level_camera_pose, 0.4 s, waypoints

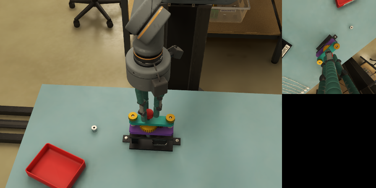R 4 723 557, 0 100 1, -99 0 13, 24. Base. Camera 857, -2 76 65, 100 2 0
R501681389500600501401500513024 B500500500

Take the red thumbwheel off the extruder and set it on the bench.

R506672386500600500409500543014
